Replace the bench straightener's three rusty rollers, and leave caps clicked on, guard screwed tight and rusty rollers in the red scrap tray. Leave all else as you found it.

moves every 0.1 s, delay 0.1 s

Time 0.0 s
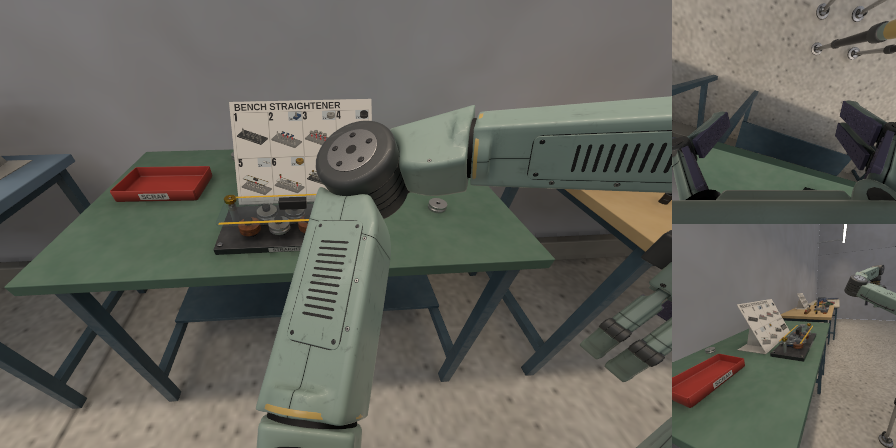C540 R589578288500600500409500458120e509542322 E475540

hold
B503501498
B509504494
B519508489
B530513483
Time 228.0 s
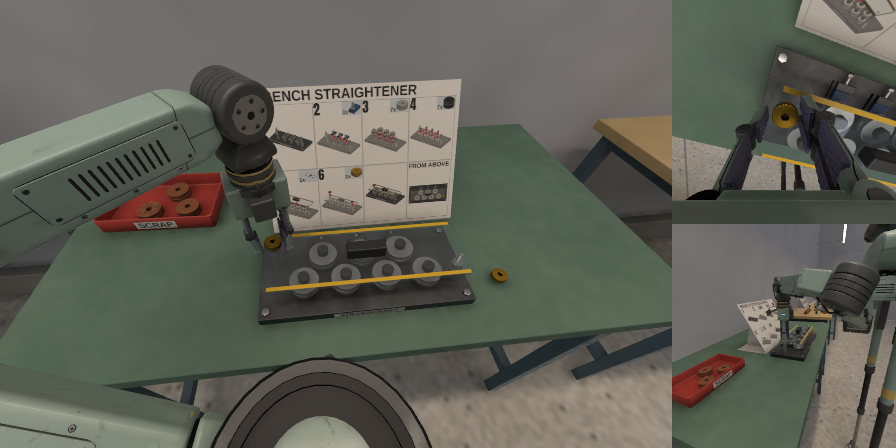C549 R472596323500600500587500548038e414543254 E493549

R500500500500443501500e499503502
R500500500500443500500e500501501
R500500500500442500500e500501501
R500500500500444500480e502495498
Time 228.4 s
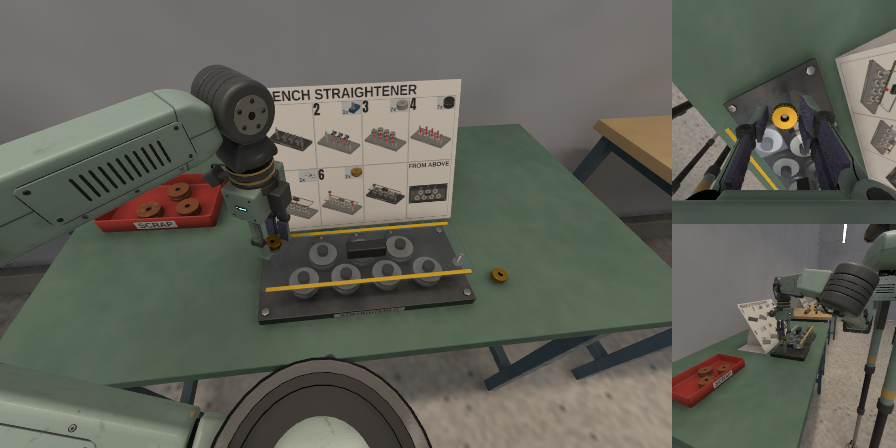C549 R472596323500600500525500597038e414543254 E493549

R500500500500465500500
R500500500500489500500
R500500500500522500500
R500500500500546500500
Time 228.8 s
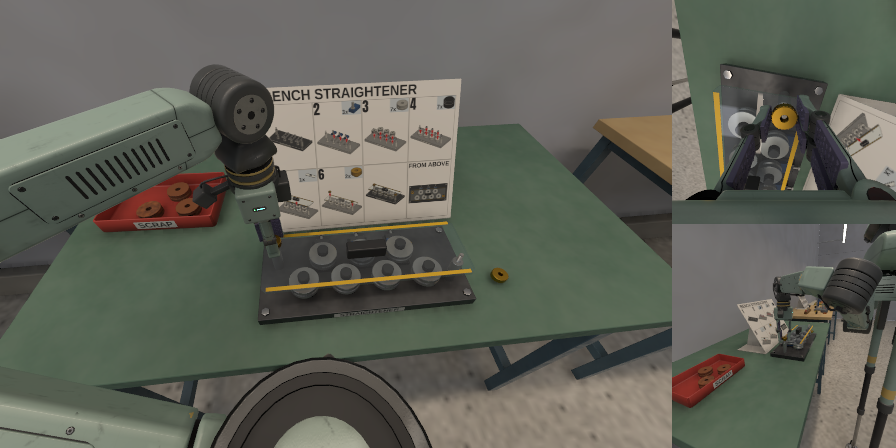C549 R471596324500600500474500597029e415541253 E493549

R500500500500557500500e490532513
R501500499500558500500e493528513
R501500499500560500500e496515506
R500500499500559500500e500501500
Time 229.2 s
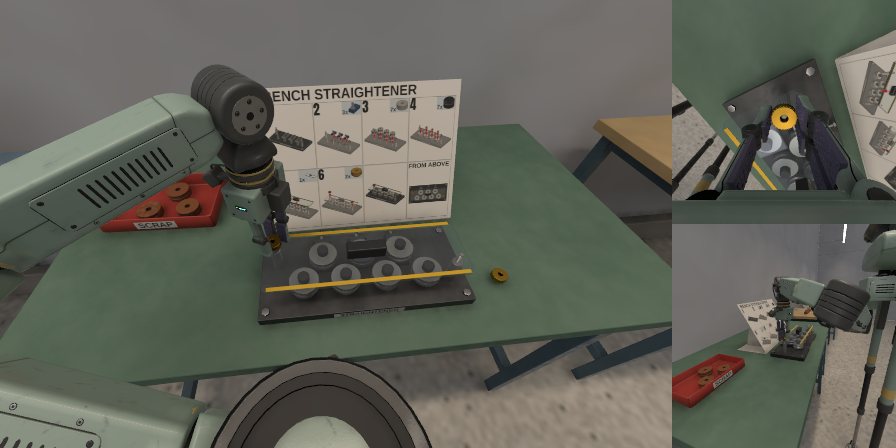C549 R472596324500600500552500585028e412552258 E493549

R500500499500560500500e500501500
R500500498499560500500e500498499
R500500498499560500500e500500500
R500500498499559500500e500499499
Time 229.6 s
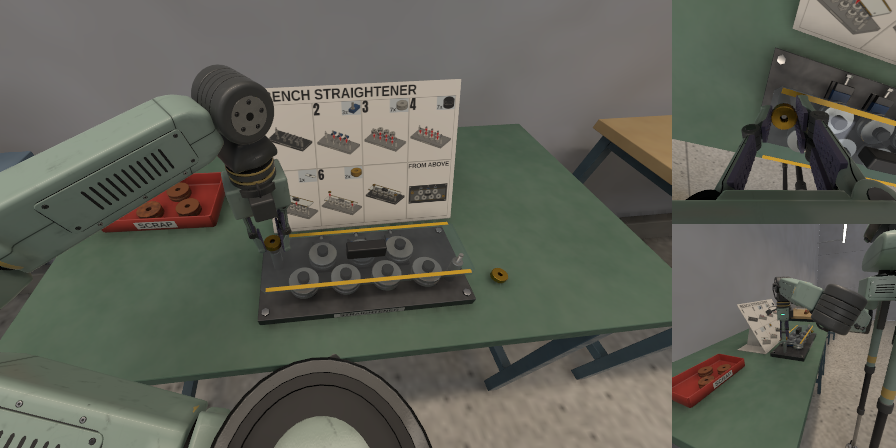C549 R472596324500600500596500528028e411552258 E493549

R500500498499559500500e500498499
R499500498499558500500e500500500
R499500498499558500500e500497498
R499500498500559501500e500500499
